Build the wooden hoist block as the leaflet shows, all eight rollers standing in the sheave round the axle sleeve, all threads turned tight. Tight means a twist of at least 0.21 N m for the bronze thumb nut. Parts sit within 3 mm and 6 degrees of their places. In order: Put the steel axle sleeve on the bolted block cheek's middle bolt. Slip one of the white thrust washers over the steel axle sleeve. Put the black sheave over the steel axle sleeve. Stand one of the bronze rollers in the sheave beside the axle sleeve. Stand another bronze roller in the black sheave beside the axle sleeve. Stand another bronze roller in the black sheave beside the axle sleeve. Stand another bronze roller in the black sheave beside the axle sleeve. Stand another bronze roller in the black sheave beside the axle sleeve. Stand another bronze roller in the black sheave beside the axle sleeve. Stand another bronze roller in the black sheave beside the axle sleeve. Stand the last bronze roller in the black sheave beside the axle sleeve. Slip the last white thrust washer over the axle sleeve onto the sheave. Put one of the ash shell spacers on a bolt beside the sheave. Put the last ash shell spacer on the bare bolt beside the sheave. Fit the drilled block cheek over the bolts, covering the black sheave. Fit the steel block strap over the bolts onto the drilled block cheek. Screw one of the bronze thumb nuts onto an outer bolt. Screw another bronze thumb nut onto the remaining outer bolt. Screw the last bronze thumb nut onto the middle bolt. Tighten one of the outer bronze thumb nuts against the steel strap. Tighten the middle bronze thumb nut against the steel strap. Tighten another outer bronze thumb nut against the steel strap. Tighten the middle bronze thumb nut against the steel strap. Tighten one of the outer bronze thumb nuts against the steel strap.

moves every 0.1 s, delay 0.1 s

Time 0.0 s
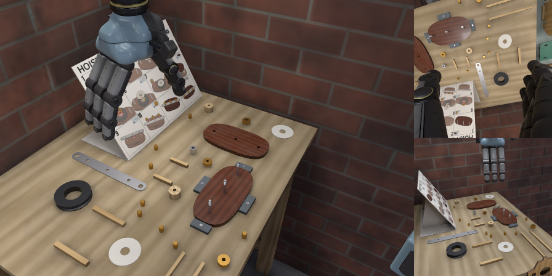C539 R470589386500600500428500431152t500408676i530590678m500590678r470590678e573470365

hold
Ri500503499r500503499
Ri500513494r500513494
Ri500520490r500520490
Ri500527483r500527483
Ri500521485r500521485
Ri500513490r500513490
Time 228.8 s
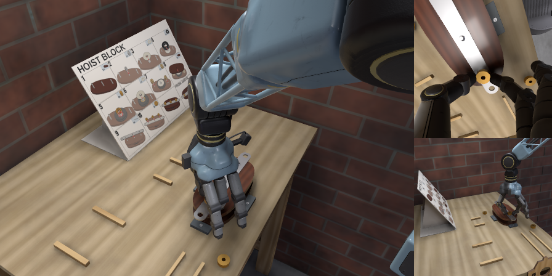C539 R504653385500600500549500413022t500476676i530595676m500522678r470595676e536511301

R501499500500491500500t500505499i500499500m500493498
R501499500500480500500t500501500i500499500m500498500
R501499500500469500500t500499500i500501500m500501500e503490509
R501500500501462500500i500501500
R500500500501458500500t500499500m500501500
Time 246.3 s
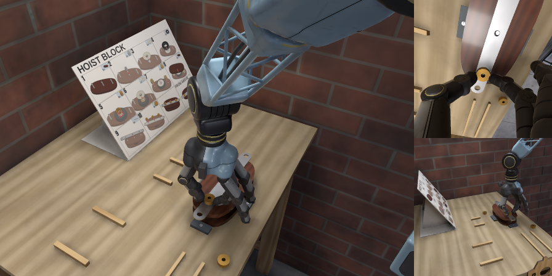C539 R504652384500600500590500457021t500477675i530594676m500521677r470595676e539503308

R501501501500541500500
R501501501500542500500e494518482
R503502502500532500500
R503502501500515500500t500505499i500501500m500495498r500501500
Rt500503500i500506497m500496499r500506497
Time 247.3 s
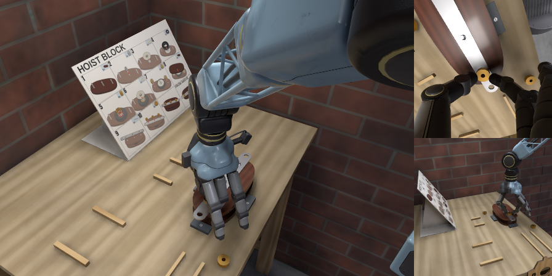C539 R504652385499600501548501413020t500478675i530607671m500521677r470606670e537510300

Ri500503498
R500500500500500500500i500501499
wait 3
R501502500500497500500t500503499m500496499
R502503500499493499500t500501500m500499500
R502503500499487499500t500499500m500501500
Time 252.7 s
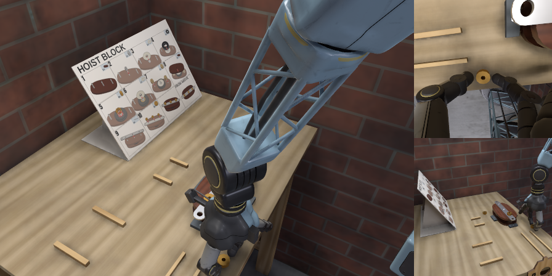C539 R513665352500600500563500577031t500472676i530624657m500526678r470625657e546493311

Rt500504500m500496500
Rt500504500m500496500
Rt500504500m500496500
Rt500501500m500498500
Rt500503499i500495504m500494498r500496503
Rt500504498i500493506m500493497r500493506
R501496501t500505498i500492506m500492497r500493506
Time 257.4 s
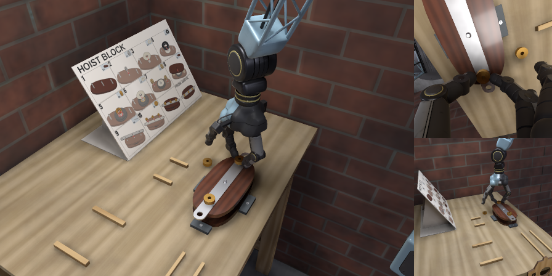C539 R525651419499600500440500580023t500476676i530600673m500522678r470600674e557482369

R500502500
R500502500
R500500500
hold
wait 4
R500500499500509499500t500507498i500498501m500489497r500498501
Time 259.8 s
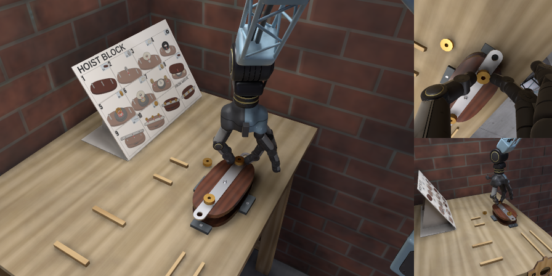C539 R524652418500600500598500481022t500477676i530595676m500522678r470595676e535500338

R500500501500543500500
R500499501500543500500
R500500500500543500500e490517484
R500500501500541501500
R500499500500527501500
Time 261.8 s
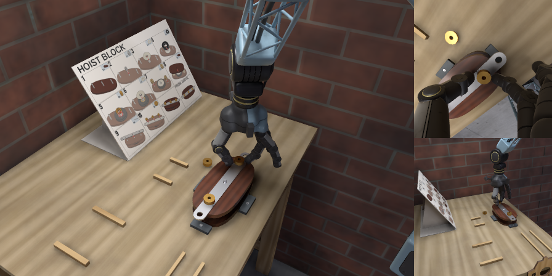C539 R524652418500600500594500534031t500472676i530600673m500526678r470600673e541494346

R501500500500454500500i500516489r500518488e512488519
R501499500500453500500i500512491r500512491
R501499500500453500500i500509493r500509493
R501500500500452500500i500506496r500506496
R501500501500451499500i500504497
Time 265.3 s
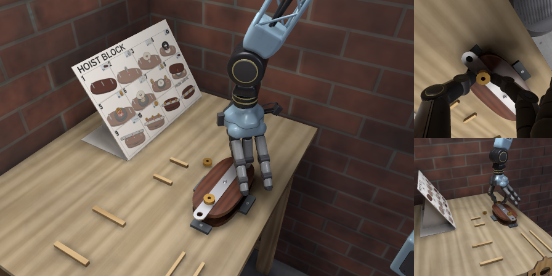C539 R523652419500600500511500401023t500476676i530620661m500522678r470620661e575481397

R501499501500557500500i500492506r500492506e484498477
R501499501500557500500i500492506r500492506
R501499500500557500500i500492505r500492505
R502499500500557500500i500492505r500492505e483500476
R501499500500557500500i500492505r500492504
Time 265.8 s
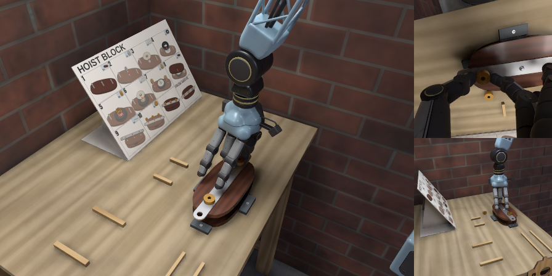C539 R524652419500600500417500444023t500476676i530608670m500522678r470608670e566481385

R501499499500556500500i500492504r500492504
R501499499500556500500r500493504
R501499499500556500500i500496502r500493503
R501499498500555500500i500495502e484504475
R500499498500554500500
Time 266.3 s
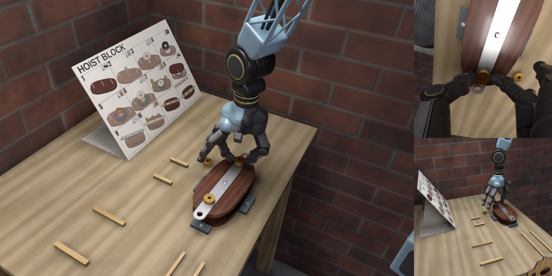C539 R525652419500600499418500557023t500476676i530598675m500522678r470595676e558482373

R500499499500554500500
R500499499500554500500
R499499499500552500500e483508474
R499499499500551500500
R499499499501550500500
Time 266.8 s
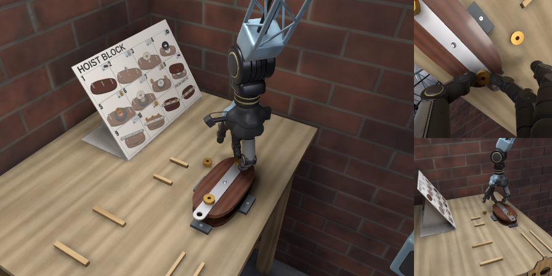C539 R524652418500600499506501600023t500476676i530595676m500522678r470595676e549486360

R500499499501550500500
R500499499500549501500e485511476
R499499500500548501500
R499499500500547500500
R499499500500546500500
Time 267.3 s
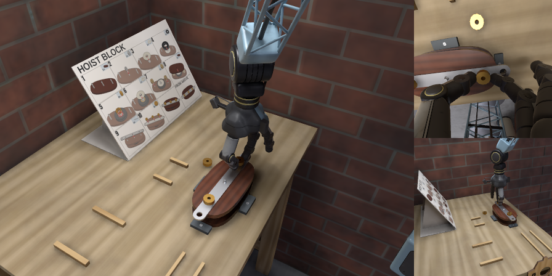C539 R524652418500600500584500554023t500476675i530595676m500523678r470595676e541493347

R499499501500545500500
R500499501500544501500e487515480
R500499501500544501500
R500499501500544500500
R500499501500543500500
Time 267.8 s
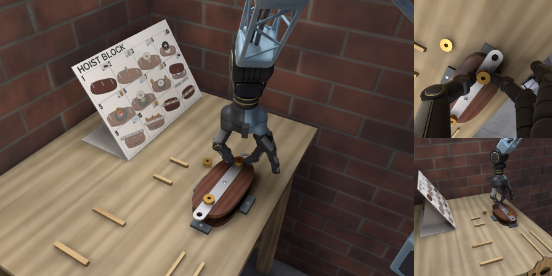C539 R524652418500600500598500480023t500476676i530595676m500523678r470595676e535501337

R500499501500542500500e490515483
R500499501500542500500
R500499501500542500500
R501499501500541501500e492514487
R501499501500527501500
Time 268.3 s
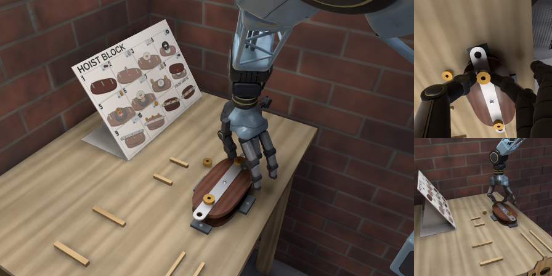C539 R524652418500600500553500415023t500477675i530595676m500523678r470595676e529509329

R500499500500510500500
Rt500506498m500489496
Rt500503499i500501500m500493497
Ri500505498m500494498r500505498
Ri500508496r500508496
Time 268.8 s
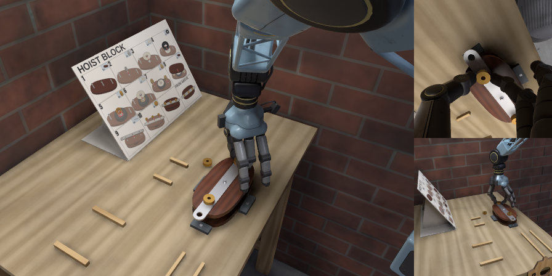C539 R524652418500600500538500407023t500476676i530596676m500523678r470595676e529511329

R501499501i500508496r500509496
R501498501i500507496r500507497
hold
hold
R501499500500491500500t500502499m500494498r500501499
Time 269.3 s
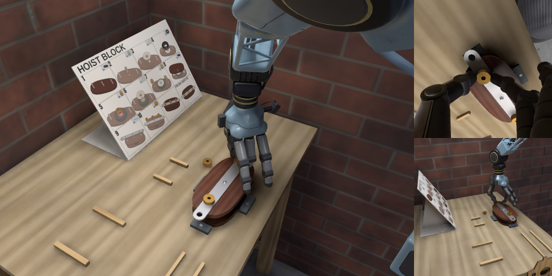C539 R524652418500600500538500408024t500476676i530605671m500523678r470606671e529510329

R501499500501479500500t500501500m500497499
R501499500500469500500t500499500i500499501m500501500r500499500
R500499500500461499500r500500501e507488511
R500499500500458499500t500499500m500501500
R500500499500458500500t500499500m500501500
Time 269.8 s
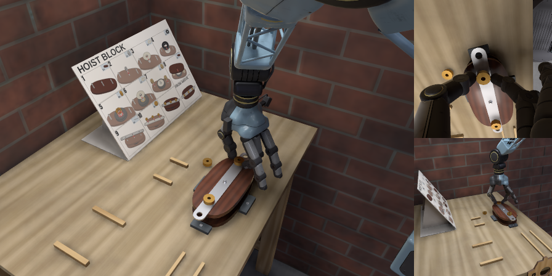C539 R524652419500600500580500440027t500475676i530605671m500525678r470607671e533504334

R501500499500458500500t500498500m500502500r500500499e510485514
R501500500500457500500t500497500i500501499r500504497
R500499499500456500500i500502498r500504497
R501499500500456500500i500507495r500508495e512486516
R501499500500456499500i500513492r500513491
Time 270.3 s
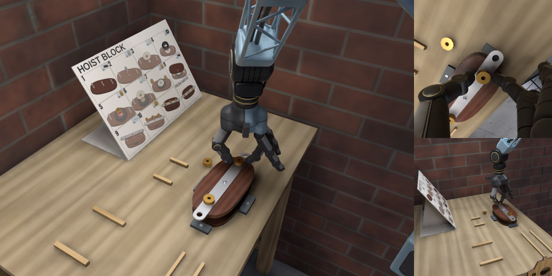C539 R524652418500600500598500518031t500472676i530606670m500527678r470606672e539496343

R501500499500455499500i500512492r500514490
R501500500500454500500i500510492r500509493
R501500501500453500500r500505496
R501499500500452500500i500503497r500506494e514488520
R500499500500452500500i500503497
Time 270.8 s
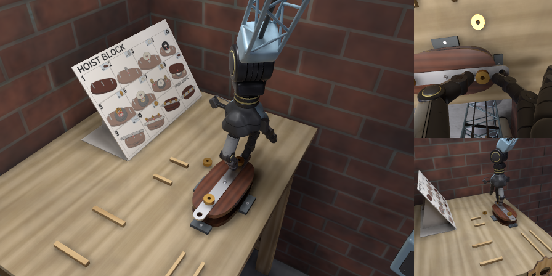C539 R524652418500600500548500588032t500472676i530618663m500527678r470620661e546488354

R501500500500451499500i500503497r500504496
R501500501500450499500i500505496
R501500500500449500500r500505496
R501499501499447500500i500506495r500505496
R501499501499446500500i500505496e515494522
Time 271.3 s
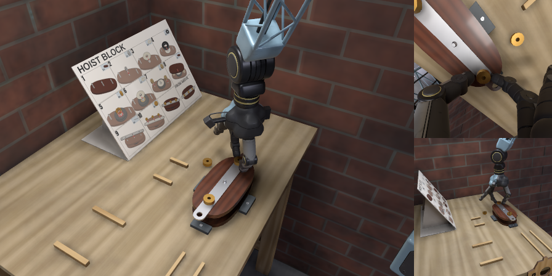C539 R524652418500600500454500589032t500472676i530620662m500527678r470622659e555483368

R500500501500446500500i500505496
R499500500500446500500
R500500501500446499500
R500500502500444500500i500502498
R499499500500443500500
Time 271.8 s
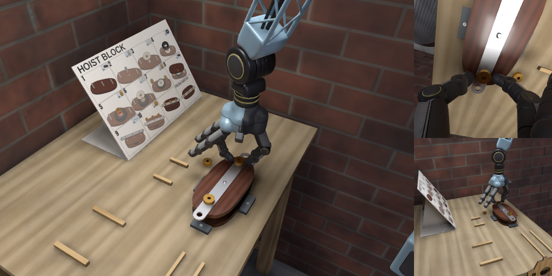C539 R524652419501600500400501504032t500472676i530623659m500527678r470623658e563481380

R500499500500443500500
R500500500500444500500
R499500501500444500500e513500520
R499500500500443499500
R499500499500443499500
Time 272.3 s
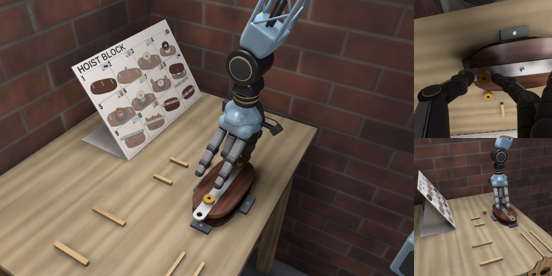C539 R524651419500600500451500413032t500472676i530623659m500527678r470623658e571480391

R500500500500443500500
R500500500499443500500
R500500500499454500500
R499500500500478501500
R500500499500495500500
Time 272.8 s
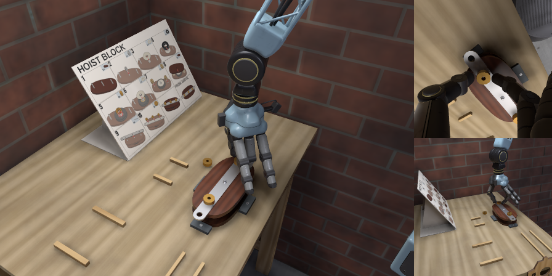C539 R524651419500600500545500411032t500472676i530623659m500527678r470623658e579482402

hold
hold
R500500500500502500500t500503500i500502498m500496500
R500500500500503501500t500505500m500494500
R500500500500503500500t500505500
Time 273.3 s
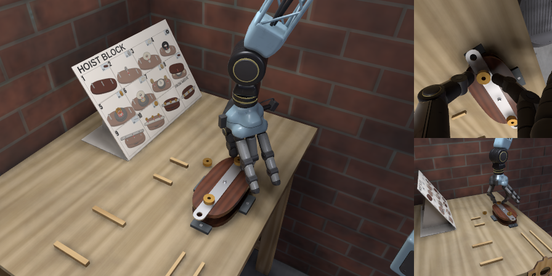C539 R523651419500600500544500410029t500473676i530622659m500525678r470623658e578482402

R500500501500505500500t500505500m500499500
R500500501500512500500t500501500m500497499
R501500500500521500500t500503499i500501499m500491497r500499500e492498489
R501500500500537500500t500506497i500497502m500486495r500496504
R500500501500550500500t500507497i500493505m500486495r500492506
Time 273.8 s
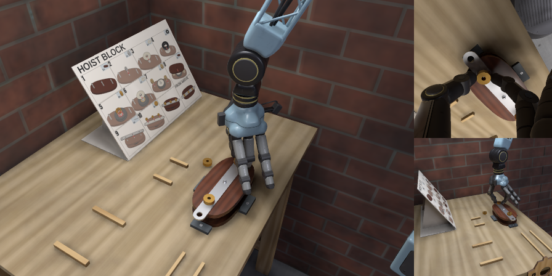C539 R524652419500600500519500402024t500476676i530621660m500523678r470621660e575481397

R500500501500556500500i500492506m500487496r500492506
R500499501500557500500t500507498i500495503r500492506
R501499501501557500500i500499501r500492505e483499475
R501499501501557500500i500501499r500492505
R501499501500557500500
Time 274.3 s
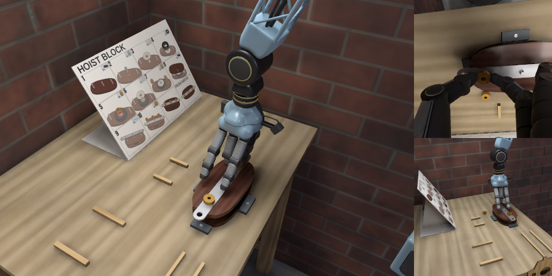C539 R524652419500600500423500437022t500477675i530607671m500523678r470608670e567480385

R501499501500557500500i500501499r500493504e484502476
R502499500500557500500
R501499499500556500500
R502500500500555500500r500496502
R502500499500554500500e482505474
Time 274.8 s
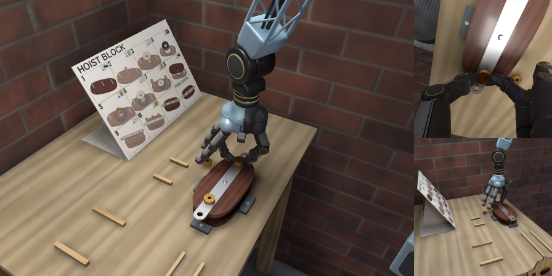C539 R524652419500600499408500540022t500477676i530603673m500523678r470601674e559482374

R501499499500553500500
R501500499500552500500r500498501
R501500499500551500500
R501499499500550500500
R500499499500549500500
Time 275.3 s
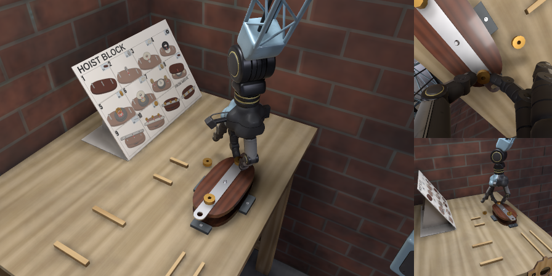C539 R524652418500600500495500600022t500477676i530603673m500522678r470597676e551486361

R500500499500548500500e484511475
R500500500500547500500
R499499500500547500500
R499499500500547500500
R499499499500547500500e485514476
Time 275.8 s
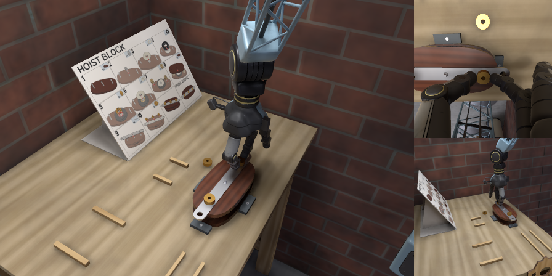C539 R524652418500600499570501571022t500477676i530603673m500522678r470597676e543492349

R499500499500546500500
R499500500500545500500
R500500500501544501500e487515480
R499499500501544501500
R499499500500543500500
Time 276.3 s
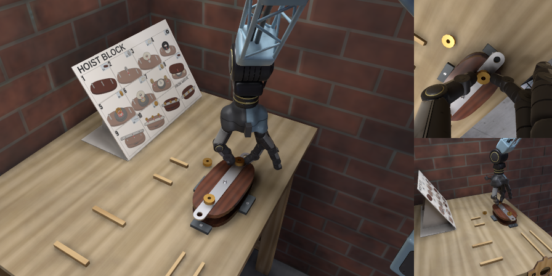C539 R524652418499600500600501492022t500477676i530603673m500522678r470597676e535500338

R500500501499543500500
R500500501500542500500e490516484
R500500500500542500500
R500499500500542501500e491516485
R500500501500538501500
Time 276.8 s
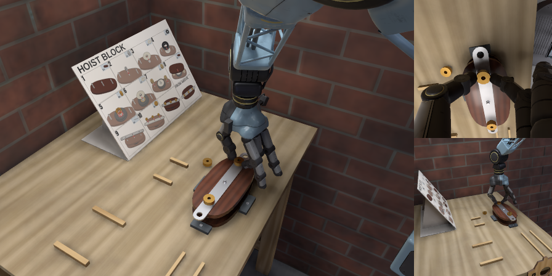C539 R524652418500600500562500421022t500477676i530603673m500522678r470597676e530509330

R500500501500522500500
R500499501500507500500
hold
hold
R500500500500489500500t500505498i500503498m500491497r500499500
